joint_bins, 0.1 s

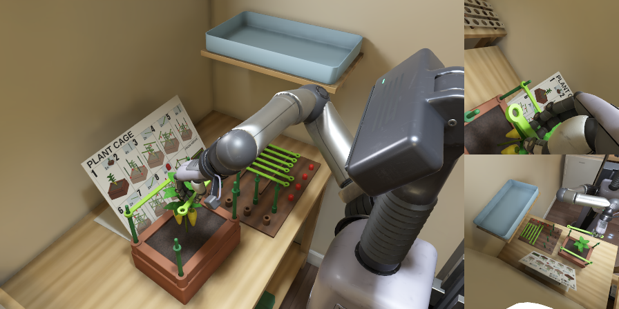R joints 117 35 97 121 -99 -96 79, 419 -2 1101, 4 -7 -100, 100 7 3, 6, tips 12 29 104, 20 48 105, 5 48 105, -8 29 53. Torso joints 737. Base. Camera 87 392 1657, 39 -65 -65, -85 -52 1

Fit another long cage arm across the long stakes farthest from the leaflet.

126 123 121 129 123 128 140 0 128 128 128 128 128 128 128 128 128 128 128 128 128 128 128 128
